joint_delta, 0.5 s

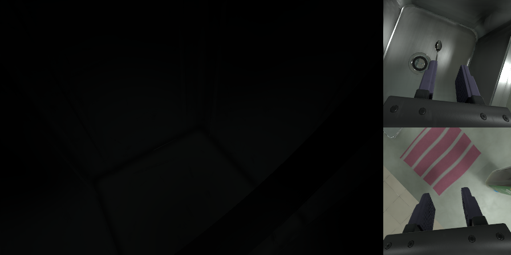R joints 83 64 -95 137 -112 56 22, 404 -185 1107, 29 41 -86, 82 -57 0, 46. L joints 84 59 -115 82 -45 47 -84, 542 358 982, 10 -59 -80, -98 -17 0, 33. Torso joints 463. Base. Camera -58 29 1756, 56 -36 -75, -55 -84 -1

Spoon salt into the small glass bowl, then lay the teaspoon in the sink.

R500500500500500500500500 L588583488616439537588500 B500500500
